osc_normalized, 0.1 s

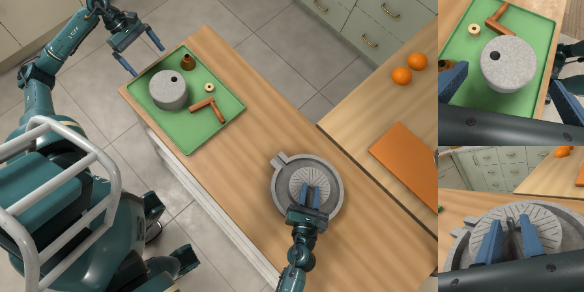R 580 -211 962, 74 63 -23, 65 -76 0, 25. L 395 391 1039, 20 -68 -71, -96 -28 0, 110. Base. Camera 233 -226 1971, 19 26 -95, 82 -57 1

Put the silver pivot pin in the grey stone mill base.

[0.000, 0.000, 0.000, 0.000, 0.000, 0.000, 0.46, 0.000, 0.000, 0.000, 0.000, 0.000, 0.000, -1.00, 0.000, 0.000, 0.000]
